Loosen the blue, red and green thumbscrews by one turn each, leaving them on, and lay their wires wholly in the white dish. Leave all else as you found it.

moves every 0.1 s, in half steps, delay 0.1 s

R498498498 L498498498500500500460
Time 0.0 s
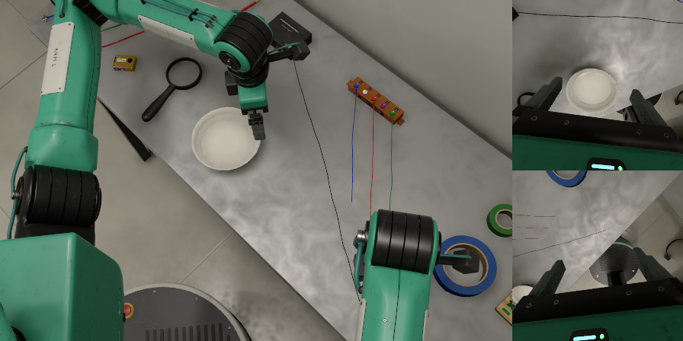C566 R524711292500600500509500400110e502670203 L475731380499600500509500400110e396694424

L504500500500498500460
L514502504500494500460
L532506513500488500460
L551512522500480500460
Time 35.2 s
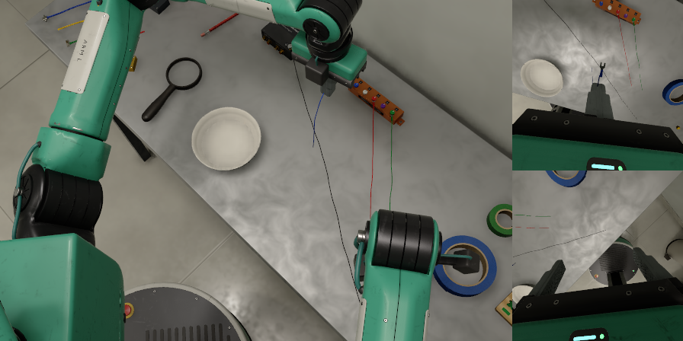C566 R524711293499600500509500400110e502670203 L506707376501600500581499442000e424673417

L403490547500526502500
L409494545502524502500
L417494542502522502500
L429496534500518502500
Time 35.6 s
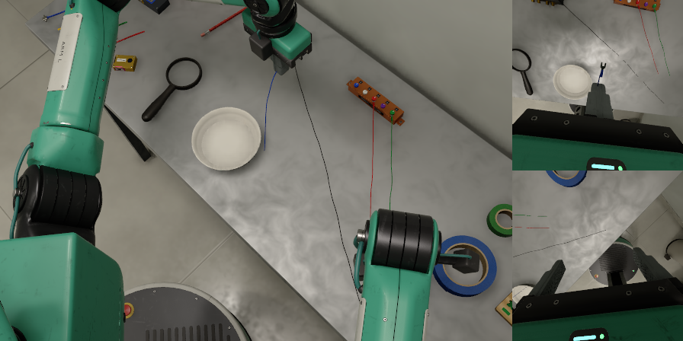C566 R524711293500600499509500400110e502670203 L484704387501600500566500425000e404686423

L449496524500512502500e458524507
L465498517500508502500e470510503
L474496511502508500500e472502501
L478498507e478496499
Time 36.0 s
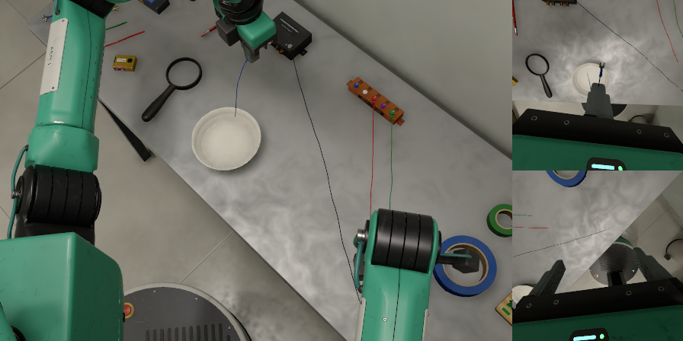C566 R524711293500600499509500400110e502670203 L475703392500600500560500420000e398689424

L482496505500504500500e482496499
L488498502
hold
hold
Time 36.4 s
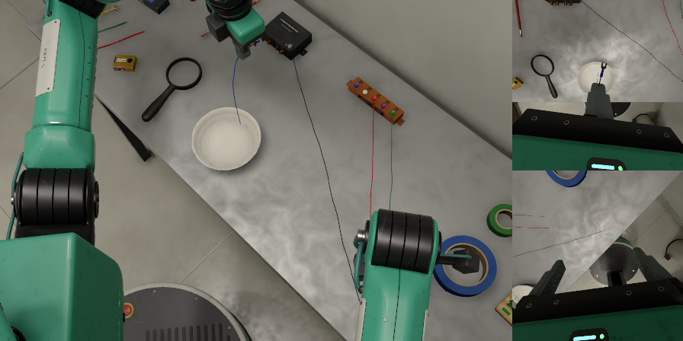C566 R524711293500600500509500400110e502670203 L471703393500600500557500418000e394690424

hold
hold
hold
hold
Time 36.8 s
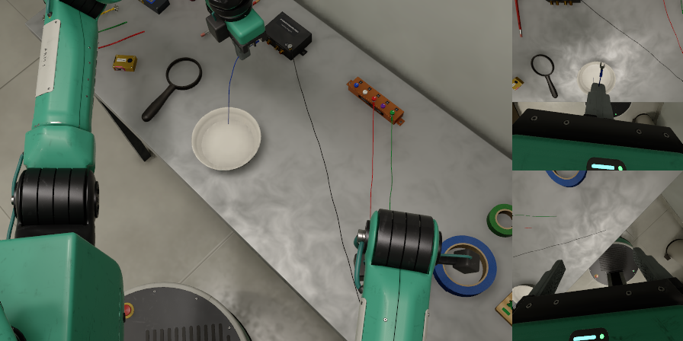C566 R524711293500600499509500400110e502670203 L471703393500600500557500418000e394690424

hold
hold
hold
hold
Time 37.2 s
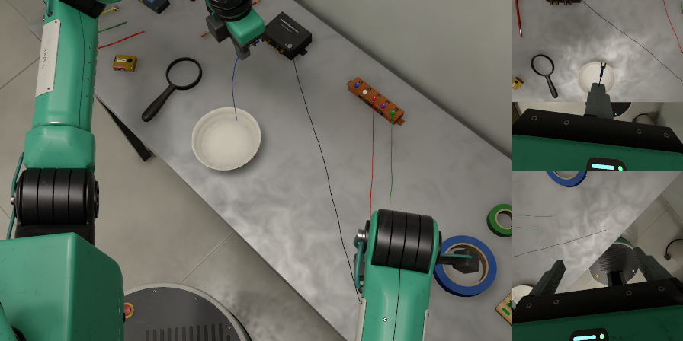C566 R524711293500600499509500400110e502670203 L471703393500600500557500418000e394690424

hold
hold
hold
L498508498
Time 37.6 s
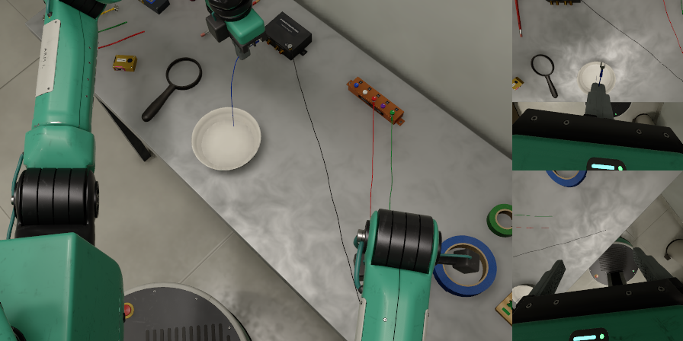C566 R524711293500600499509500400110e502670203 L471703393500600500557500418000e394690424

L496522498
L492542500
L486556502
L472558499
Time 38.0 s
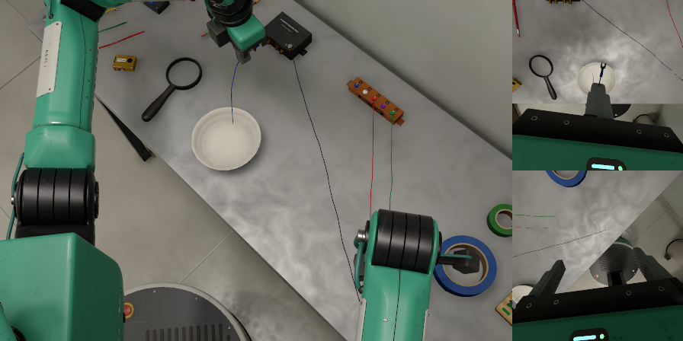C566 R524711292500600500509500400110e502670203 L471708394500600500557500418000e393693424

Re500502502 L462552497e468556499
L454550495e456550497
L444560490502498500500
L445566482500496500500
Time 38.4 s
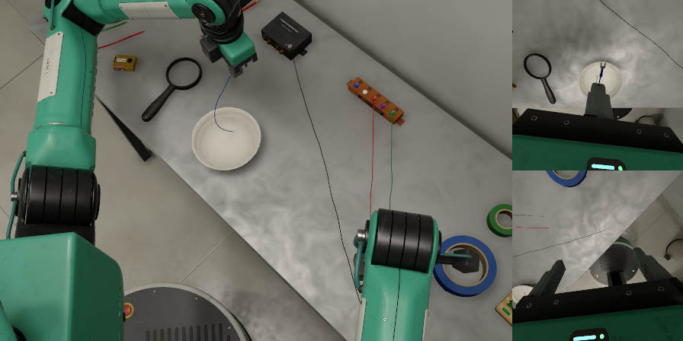C566 R524711293500600500509500400110e502670203 L465720393500600500557500418000e387705424

L459566471500494500500e452536491
L473568461500490500500e460510493
L485570452500484500500e476494495
L498566448500478500500e498488500
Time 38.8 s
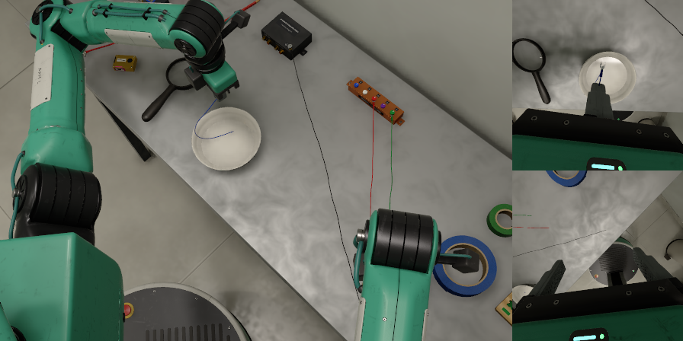C566 R524711293500600499509499400110e502671203 L456735388500600500561500421000e376713422

L509562452500472500500
L517556457498468500500
L521548463498464500500
L521542467498466500500
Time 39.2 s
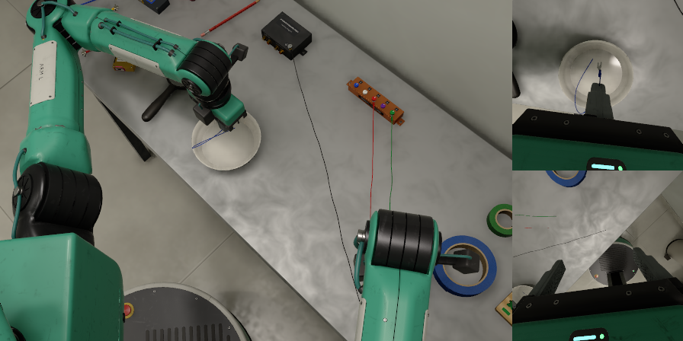C566 R524711293500600499509500400110e502670203 L458748379500600500575500434000e378710422

L519540473500468498500
L515540480500474498500
L508536488498482498500
L504528494498490500500
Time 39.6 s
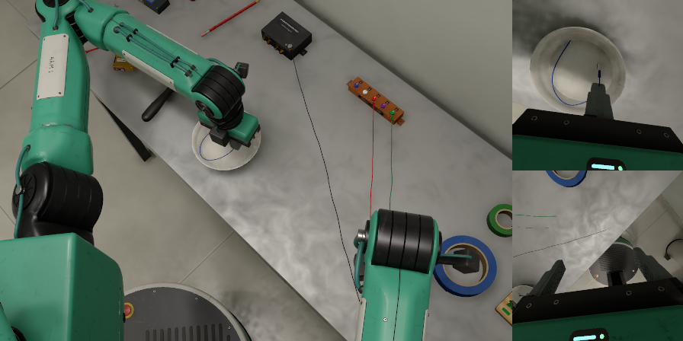C566 R524711293500600499509500400110e502670203 L462758373500600501588500453000e384705424

L500518496500494500500
L500510496
hold
hold
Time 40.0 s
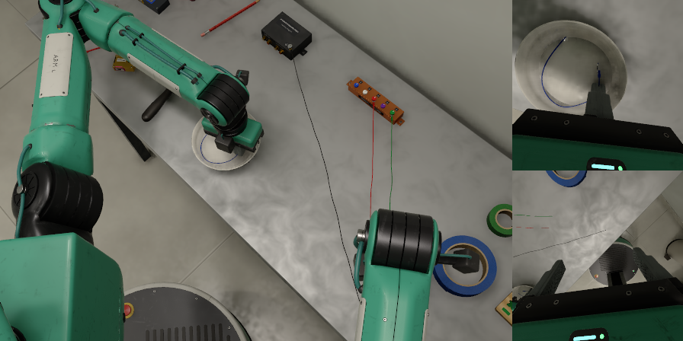C566 R524711293500600499509500400110e502670203 L463763373500600500590500457000e385704424

hold
hold
hold
hold
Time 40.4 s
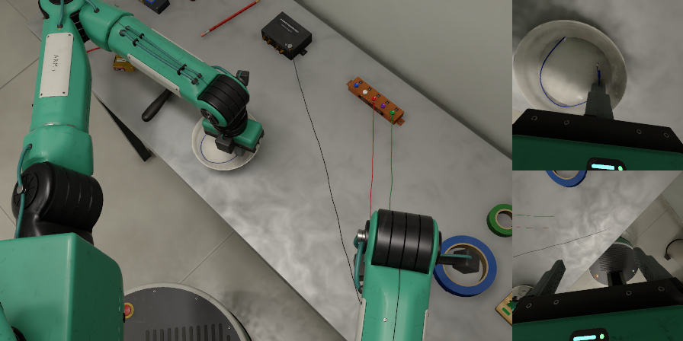C566 R524711293500600499509500400110e502670203 L463763373500600500590500457000e385704424

hold
hold
hold
hold
hold
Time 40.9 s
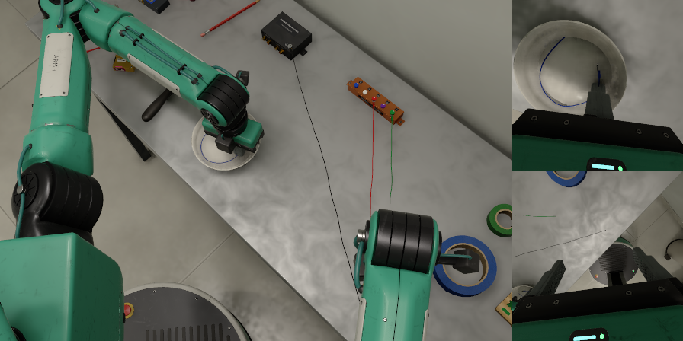C566 R524711293500600499509500400110e502670203 L463763373500600500590500457000e385704424

hold
hold
hold
hold
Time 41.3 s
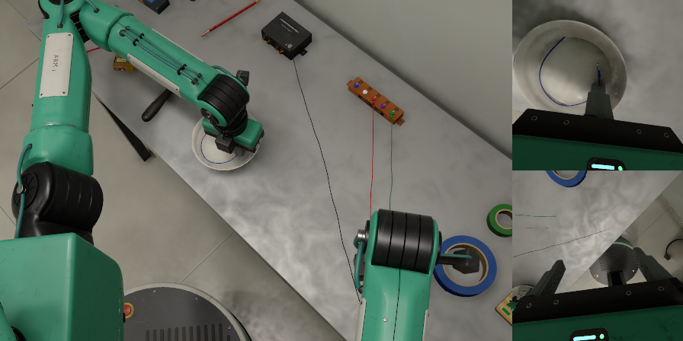C566 R524711293500600499509500400110e502670203 L463763373500600500590500457000e385704424

hold
hold
hold
L498498498500500500514
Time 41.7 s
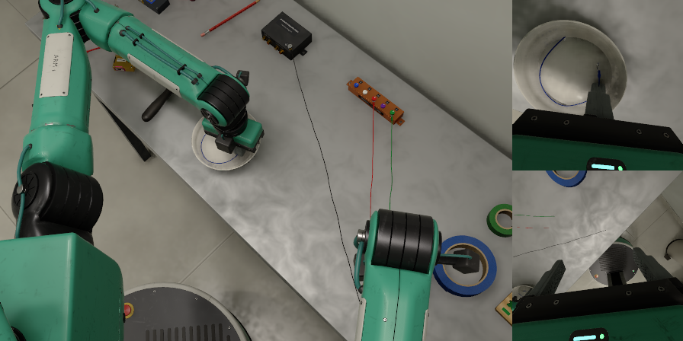C566 R524711293500600499509500400110e502670203 L463763373500600500590500457000e385704424

hold
hold
hold
L498494500
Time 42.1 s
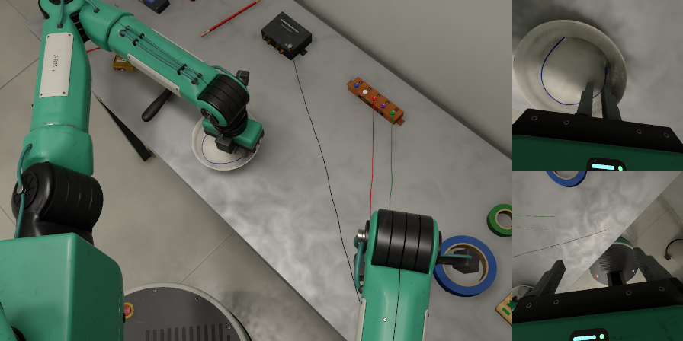C566 R524711293500600499509500400110e502670203 L463763373500600500590500457014e385704424

L498482500
L498464498
L502440498
L514428500500498500500
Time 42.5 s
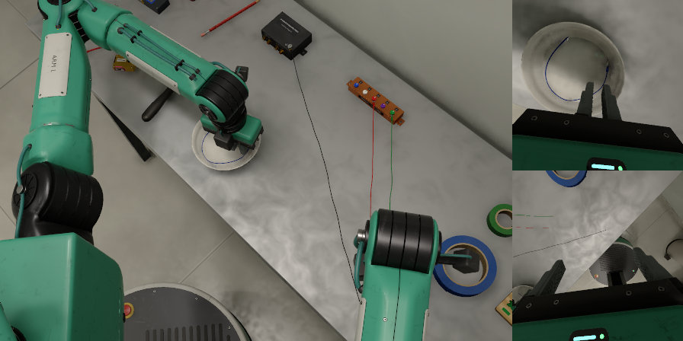C566 R524711293500600499509499400110e502670203 L463758373500600500590500457014e385704424

L546436509500492500500
L578456514500488500500
L599478519500486500500
L607492521500484500500
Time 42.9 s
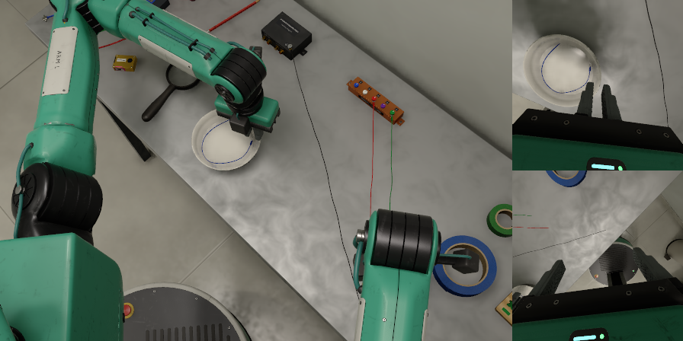C566 R524711293500600499509499400110e502670203 L475746375500600500593500463014e393699425

L609496523500484500500e590452489
L607498521500484498500e591456483
L609498521502484498500e591460479
L609500523502484498500e589466475
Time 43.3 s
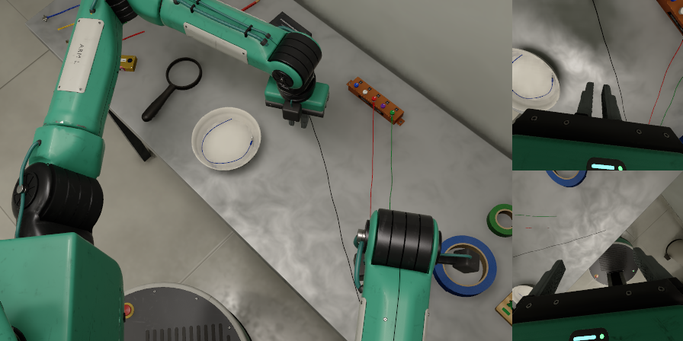C566 R524711293500600499509499400110e502670203 L500746381499600500597501475014e416688422

L609498523500484498500e591470469
L607498523500484498500
L607500521500484498500
L595510519502486498500
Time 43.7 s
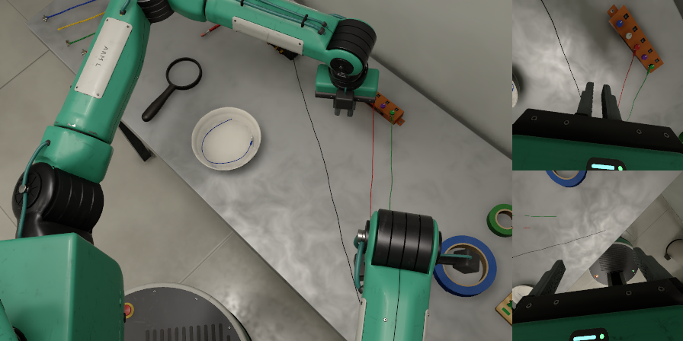C566 R524711293500600499509499400110e502670203 L520746386499600499599501485014e430683417

L570526514502490498500
L542538509500494498500
L518536505e524508489
L504524502
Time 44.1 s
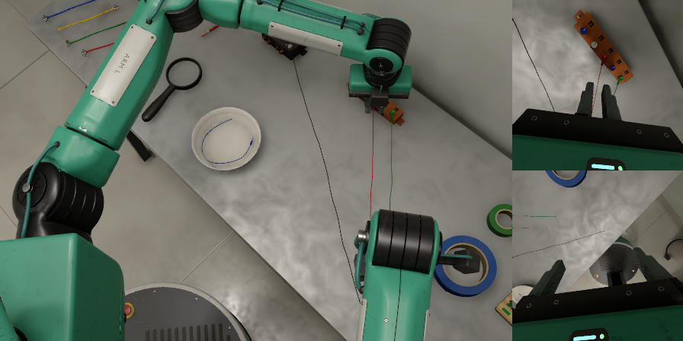C566 R524711293500600499509499400110e502670203 L534753389500600499600500492014e444684411

hold
hold
hold
L498506498
L498514498
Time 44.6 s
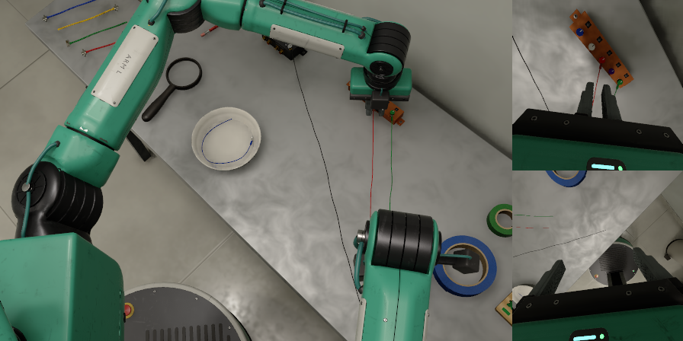C566 R524711292500600499509500400110e502670203 L534754389500600500600500492014e444684411

L498524498
L498528498
L498526498
L498520498
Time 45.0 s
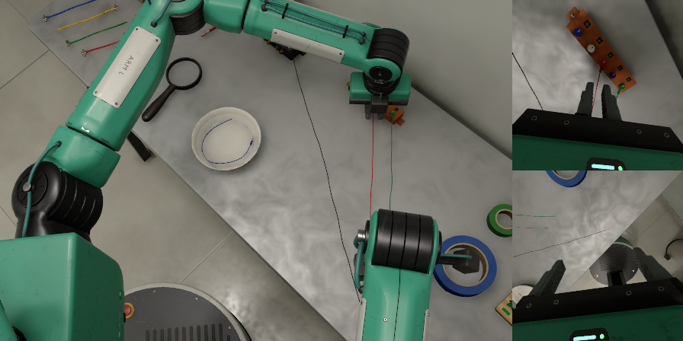C566 R524711293500600499509500400110e502670203 L534759389500600500600500492014e444686411

L498512498
L498506498
hold
hold
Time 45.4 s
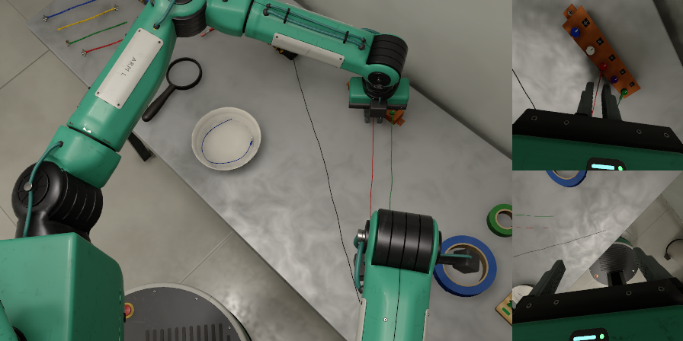C566 R524711293500600499509500400110e502670203 L534763389500600500600500492014e445687411

L498496498502500500486
hold
L498498498500500500500
hold
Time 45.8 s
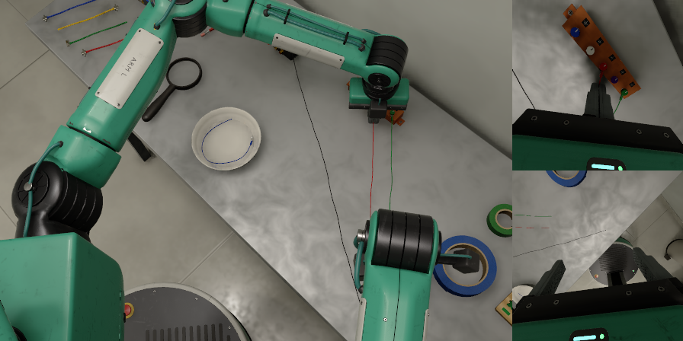C566 R524711293500600499509500400110e502670203 L534763389500600500600500492000e445687411

hold
hold
L496496488
L495496476
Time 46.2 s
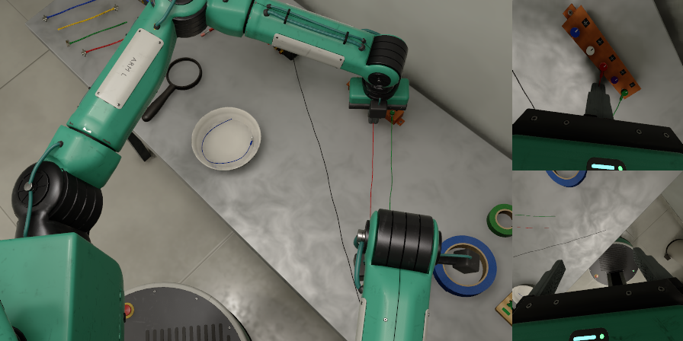C566 R524711293500600499509500400110e502670203 L534763389500600500600500492000e445687411

L495492462
L495482456500502500500e516488488
L493452454500510500500e508476490
L493422454500516500500e506470490
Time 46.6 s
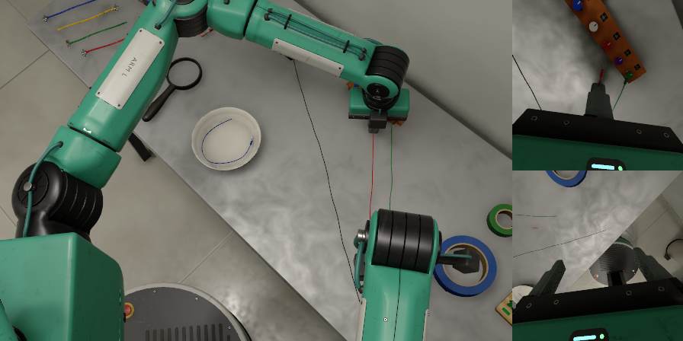C566 R524711293500600499509499400110e502670203 L533759381500600500599500489000e446685409

L493402456500518500500e504466490
L493396456500520500500e508462486
L495394456500522500500
L493394458500522500500
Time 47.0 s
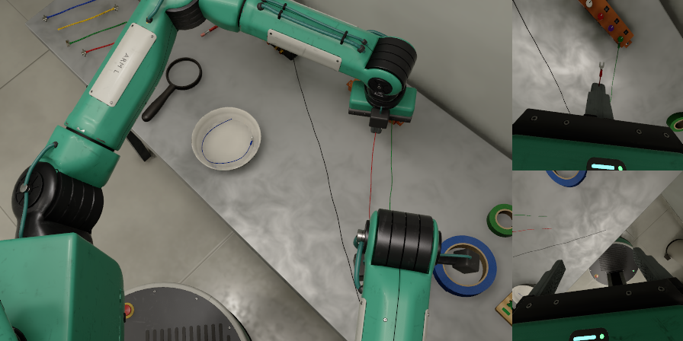C566 R524711293500600499509500400110e502670203 L532738372500600500597500475000e446677408

L485394464500522500500
L473396469500524500500e496462490
L455400483502528500500
L436410498502530500500
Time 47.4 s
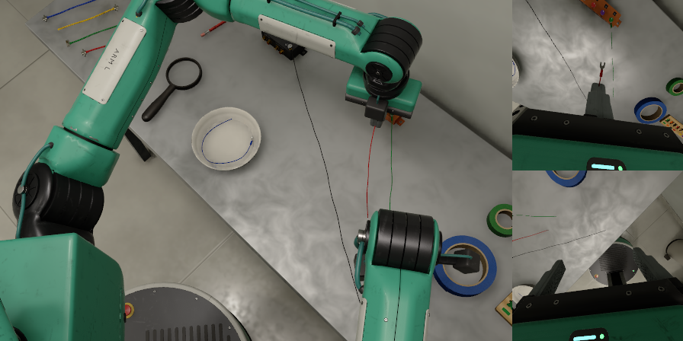C566 R524711293499600499509500400110e502670203 L528717366501600500591499458000e443670407

L417430518500530502500
L407450533500530502500
L403470545500526500500e423520540
L402482551500524500500e417528540
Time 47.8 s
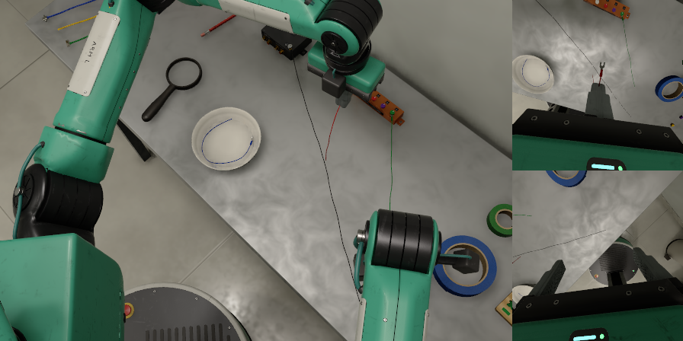C566 R524711293500600499509500400110e502670203 L512706370501600500581500442000e433670412

L400490555500522502500
L400494555502522502500
L404496555502520502500
L408494551500520502500
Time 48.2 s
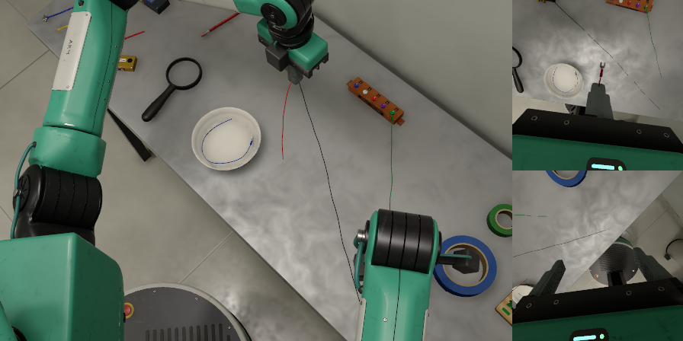C566 R524711293500600499509500400110e502670203 L492705381501600500571500429000e415678420

L419496546500518502500
L431496538502514500500
L449498528502510502500e458522505
L465498517500508502500e468504501
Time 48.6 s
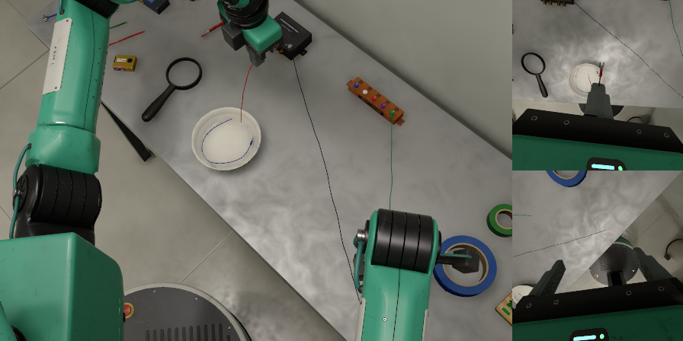C566 R524711293500600499509500400110e502670203 L476704391501600500562500421000e401689424

L476496511e476496499
L480498509500504500500e478496499
L484498508e484496500
L488498504500504500500e488496500
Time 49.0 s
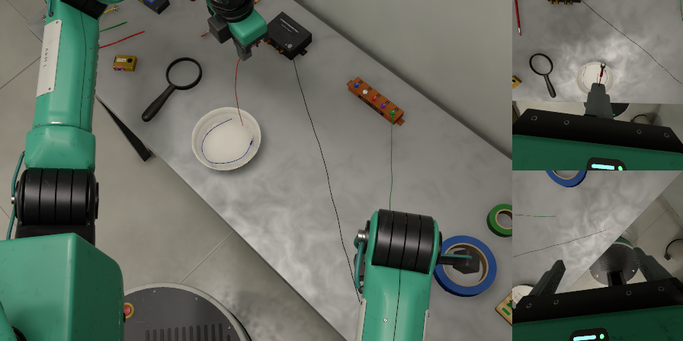C566 R524711293500600500509500400110e502670203 L472704393500600500559500419000e394690424

L492498500
hold
hold
hold
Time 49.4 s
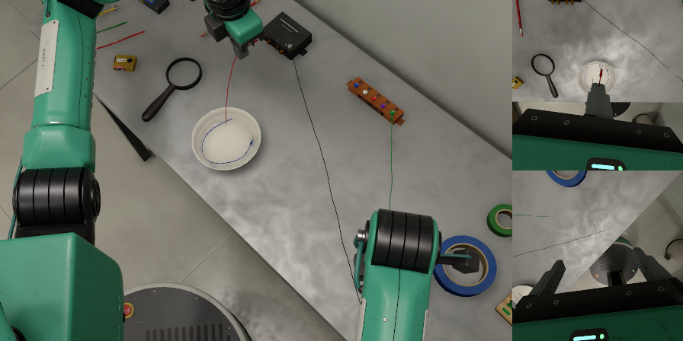C566 R524711293500600499509500400110e502670203 L471704394500600500558500418000e393690424

hold
hold
hold
hold
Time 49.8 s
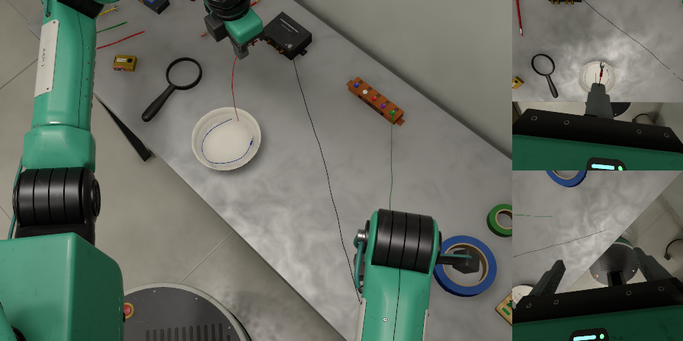C566 R524711293500600499509500400110e502670203 L471704394500600500558500418000e393690424

hold
hold
hold
hold
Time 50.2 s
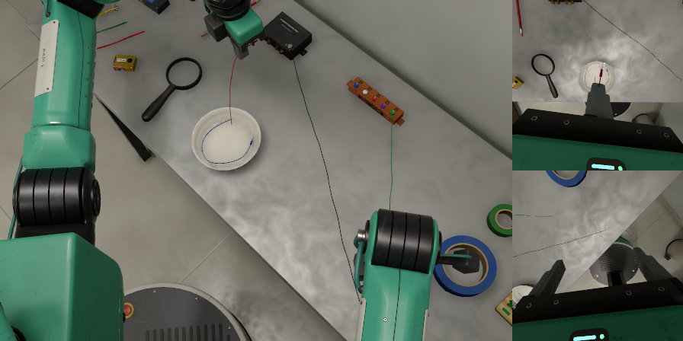C566 R524711293500600499509500400110e502670203 L471704394500600500558500418000e393690424

hold
L498508498
L496522498
L494542498
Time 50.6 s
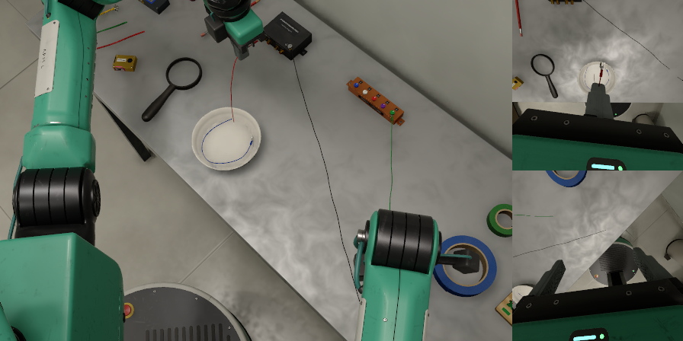C566 R524711293500600499509500400110e502670203 L471705394500600500558500418000e393690424

L490556498
L484548498
Re500502502 L480530497e488534500
L480520497e484520500
